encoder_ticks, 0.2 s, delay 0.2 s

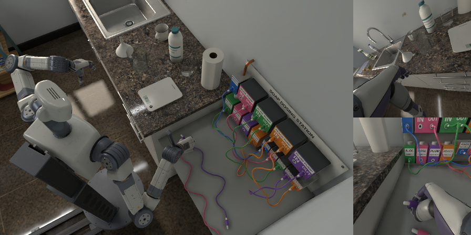R joints -29 26 32 136 35 -67 57, 398 -385 35, 42 42 -81, 70 -71 -1, 0, tips 8 46 120, 18 46 122, 6 45 63, -10 43 56, -22 42 51. L joints 93 60 -60 140 79 -103 75, 402 198 272, 0 0 -100, -100 0 0, 96, tips 15 12 123, 21 -106 124, 4 -106 125, -13 -107 122, -28 -104 102. Torso joints 632. Base. Camera -152 -688 1375, 42 26 -87, 47 -88 -4
1723,2343,2413,3601,2441,1290,2699,0,8,46,120,18,46,122,6,45,63,-10,43,56,-22,42,51,3108,2728,1369,3640,2952,881,2897,96,15,12,123,21,-106,124,4,-106,125,-13,-107,122,-28,-104,102,632,0,0,2048

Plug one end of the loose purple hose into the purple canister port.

1820,2211,2294,3628,2105,1181,2863,0,17,56,117,19,37,117,6,45,63,-10,44,55,-21,41,51,3108,2727,1369,3640,2953,881,2898,96,15,12,123,21,-106,124,4,-106,125,-13,-107,122,-28,-104,102,632,0,0,2048
